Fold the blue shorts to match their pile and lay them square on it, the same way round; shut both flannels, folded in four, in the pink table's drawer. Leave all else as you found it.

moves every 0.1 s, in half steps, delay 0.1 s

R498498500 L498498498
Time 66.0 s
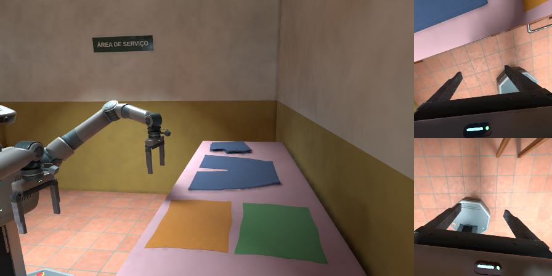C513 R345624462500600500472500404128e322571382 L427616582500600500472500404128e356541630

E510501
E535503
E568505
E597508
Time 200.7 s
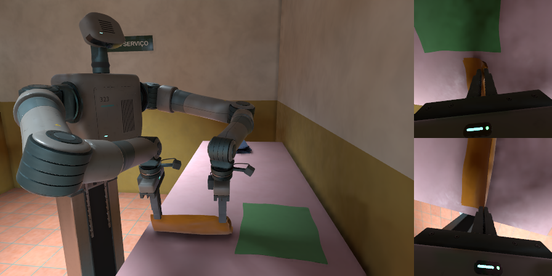C513 R454616452502597522492522403002e430534358 L511616448502597523492523403009e531534513

R494542450512500500500 L494542450511502498500
R495544452512500500500 L495542452510500497500
R495546452511500498500e429510470 L496544454510500497500
R494546455511500498500 L494544455510500497500
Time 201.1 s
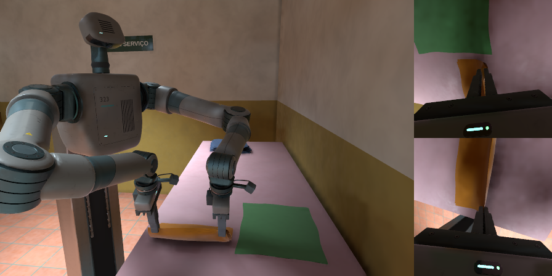C513 R454623444502596529492529405002e416537351 L510623439502596529492529405009e525538501

R495544459511500498500 L495544459508500498500
R495540464509500499500 L495540464508500498500
R496532470506500499500 L497532472506500499500
R497526479504502500500 L497526479
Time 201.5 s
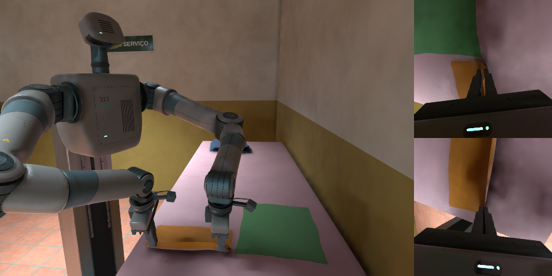C513 R453630436503594535492535407002e406538348 L509630432503594535493535407009e517543490

R497516488
R500506496502500499500 L500506496
L500500500500502500500
R499498503
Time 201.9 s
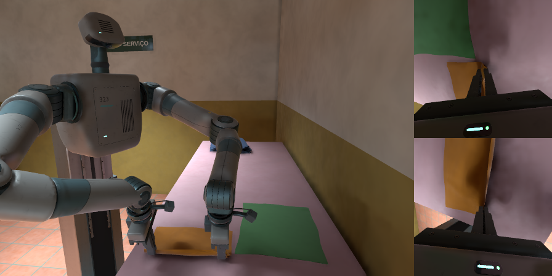C513 R453634433504593537492537407002e402540347 L509634429503593537493537407009e513545485

hold
hold
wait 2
R500498507 L501498506
hold
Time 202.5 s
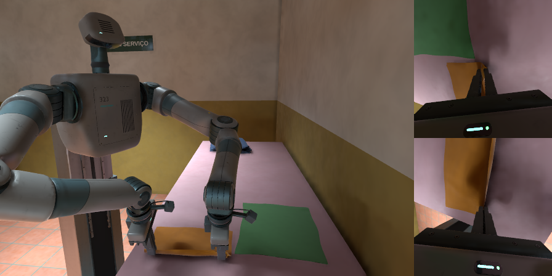C513 R453634433504593537492537407002e402540347 L509634428503593537492537407009e512545485

hold
hold
hold
R499500503500500500512 L499498503500500500510
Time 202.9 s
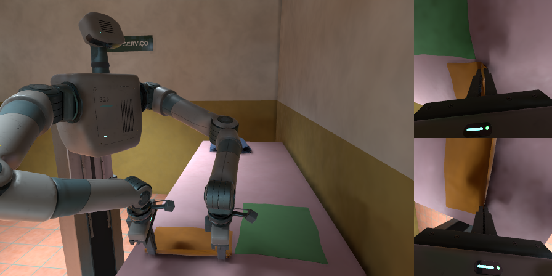C513 R453634434504593537492537407002e403540347 L509634429503593537492537407009e513545485

L499498503500500500504
hold
R499498503
R499496503500500500510 L499498503500500500510
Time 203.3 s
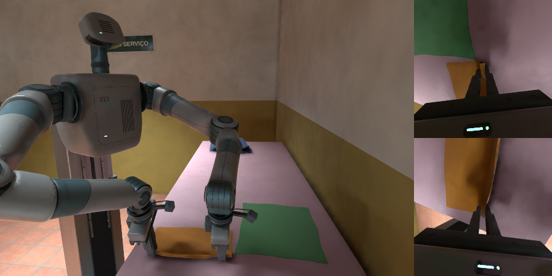C513 R453634434504593537492537407014e403540347 L509634429503593537492537407013e513545485

R498494501 L498494501
R499490498500500500506 L499490498500500500507
R496482486498500501500 L498480485
R496470474498500501506 L496470474497500499506
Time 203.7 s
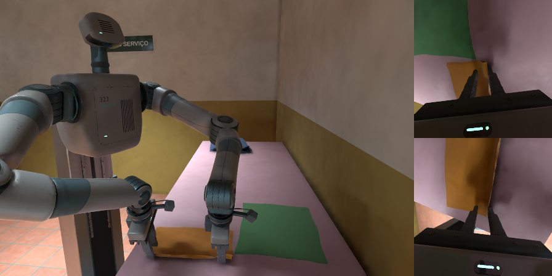C513 R453633433504593537492537408030e402539347 L509633428503593537492537408030e512545485

R501450469494500501500 L501450469493500500500
R508432474490500499506 L506430475490500499506
R524420490486500499500e528442497 L522420490486500499500
R539420507483502498506e556444509 L539420507485500497506
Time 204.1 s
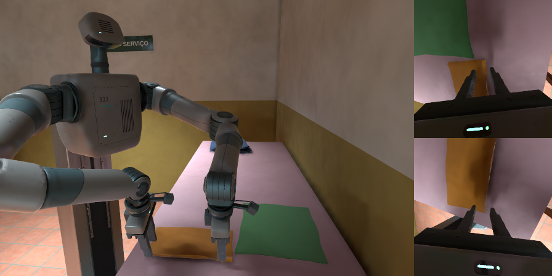C513 R453625428504594534492534406042e400534345 L510625423504594534492534406042e512541483

R558436524483502498500e586454524 L558436524483502498500
R571456535482502497500 L570454533483502498500
R580476541485504497500 L579476540485504497500
R583488546486504496500 L581488543486504496500
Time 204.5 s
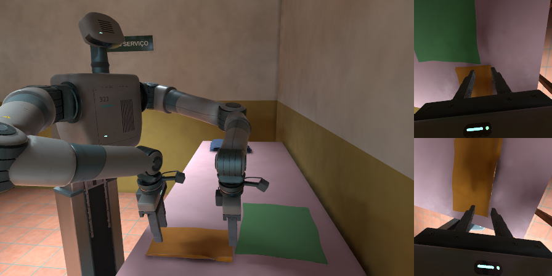C513 R463615432505597524491525403048e412526348 L519615427505597524492525404048e521533492

R581496552489504497500 L581496547489504497500
R582500556489504497500 L582500549490504499500
R583500558489504497500 L582500552490504499500
R582500561491504496500 L582500552490504499500
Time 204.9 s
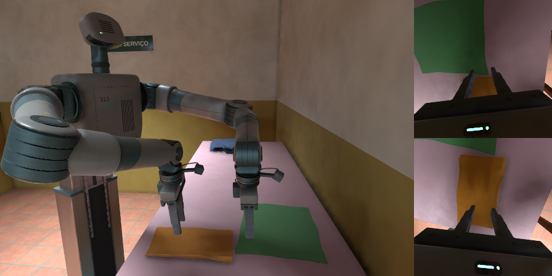C513 R477615440507598518489518402048e429526356 L533615434507598518489519402048e528531504

R581502559492504498500e588500571 L580500553491502496500
R579502560492504498500e586496575 L579500551491502496500
R580502557492504498500 L579502551492504498500
R580502557491504496500 L579502551492504498500
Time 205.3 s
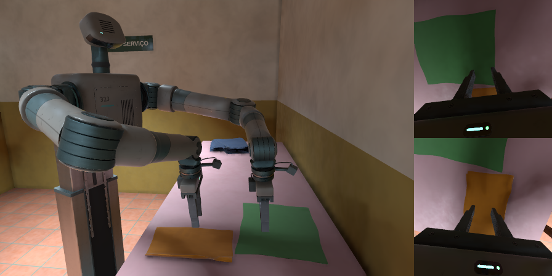C513 R490616449508599513487514402048e444526368 L546615442508599512488513402048e533531516

R580502557491504496500 L579502551492504498500
R580502557491504496500 L578502549492504498500
R580502557491504496500 L578504549492504498500
R580504557491502496500 L579504548491502496500
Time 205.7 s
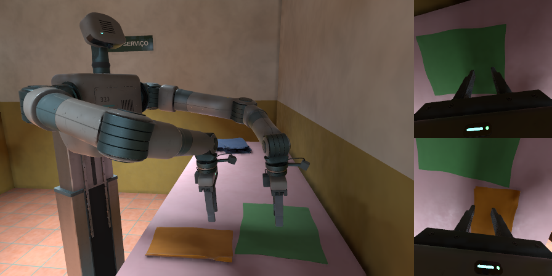C513 R504616459509599507485508401048e456526381 L560616450509599508486509401048e536531526

R579504556491504496500 L579506548489502497500
R581506555491504496500 L581506547489504497500
R581508552491504496500 L583508546489504497500
R581514547491504496500 L581514543491504496500
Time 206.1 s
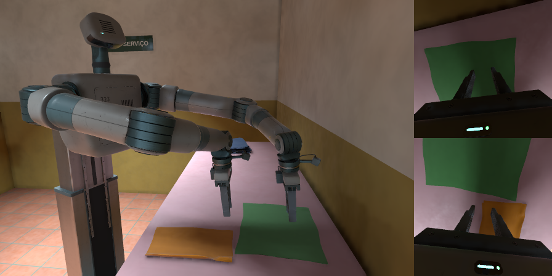C513 R518618468510599502483503401048e466527396 L573617458510599502484503401048e537531535

R574532540 L574532540
R564550534 L564548534
R553562527 L553562527
R542564520 L540564521
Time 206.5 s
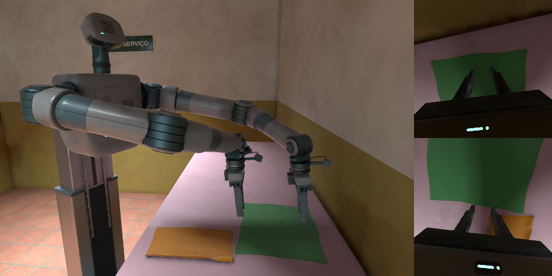C513 R530623475511599498482500402048e472530411 L586623465511599498483500402048e537534538

R531556514 L531554514
R522544510 L520542511
R513526506 L513524506
hold
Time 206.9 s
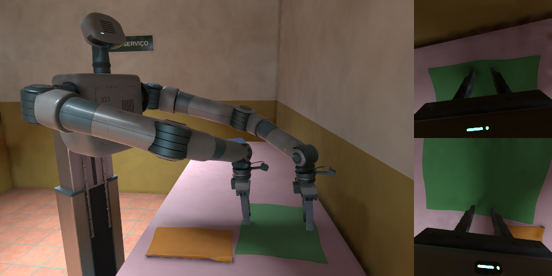C513 R536633477511599498482500402048e473537419 L591632467511599498483500402048e536540535

hold
hold
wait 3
R495496496 L494496497
hold
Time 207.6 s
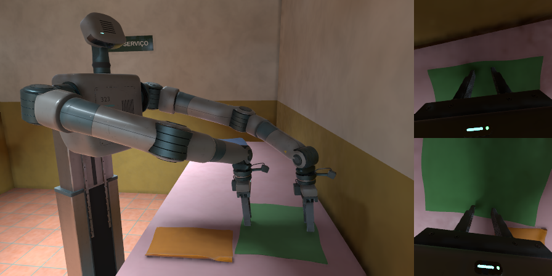C513 R536634478512599498482500402048e473539420 L592634467512599498483500402048e535541535

R497496495
hold
R497498499 L496496500
hold
hold
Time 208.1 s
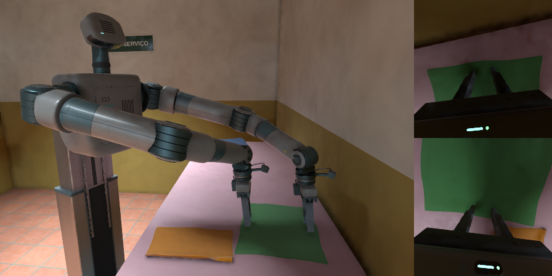C513 R536634477512599498482500402048e473538419 L591634467512599498483500402048e535541535

hold
R497500499 L497500499
R497504499 L497504499
R497506499 L497506499
R497506499 L497506499
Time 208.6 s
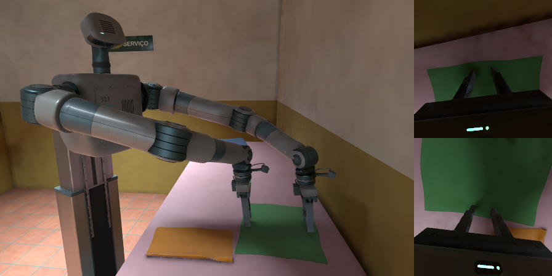C513 R536634477512599498482500402048e473539420 L592634467512599498483500402048e535541535

R499504498 L497504499
R499504498 L497504499
R497506499 L498504501
R497506499 L498506501
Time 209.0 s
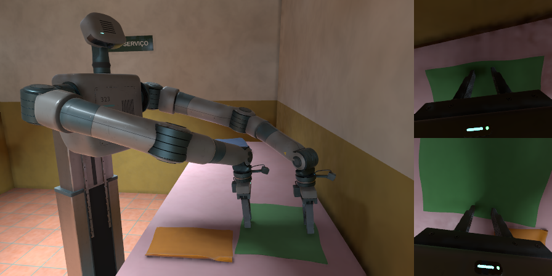C513 R537635477512599498482500402048e473539420 L592635467512599498483500402048e535542534

R497506499 L498506501
R497506499 L497506499
R497506499 L497504499
R497506499 L497506499
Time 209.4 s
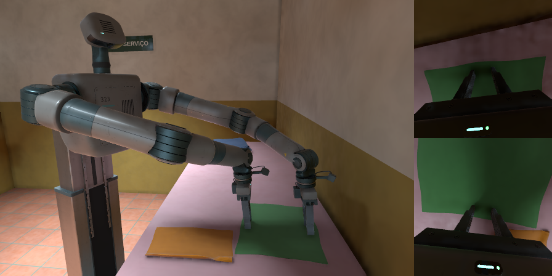C513 R537636477512599498482500402048e473540420 L592636467512599498483500402048e535543533

L497504499500500500503
R499506498500500500491 L497504499500500500492
L498504501500500500490
R497504499
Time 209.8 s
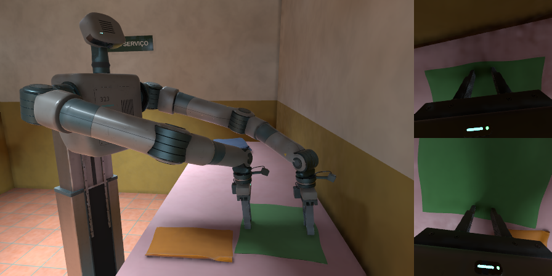C513 R537637477512599498482500402039e473541421 L592636467512599498483500402040e535543533

L497506502
R497504499500500500495 L497506502500500500494
L497504502
R498504497
